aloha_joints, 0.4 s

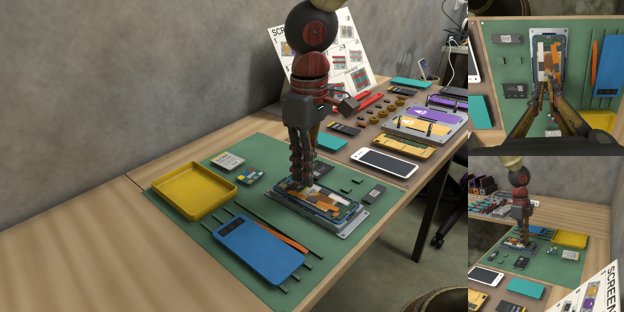R joints -17 31 37 88 0 23 42, 558 157 60, 0 0 -100, 44 90 0, 8. Torso joints 339. Camera 479 691 437, 34 -78 -52, -93 -35 -9
[-0.288, 0.548, 0.647, 1.531, 0.005, 0.409, 0.733, 0.06, 0.339]

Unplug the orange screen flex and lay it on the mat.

[-0.364, 0.548, 0.659, 1.539, -0.002, 0.388, 0.674, 0.14, 0.339]
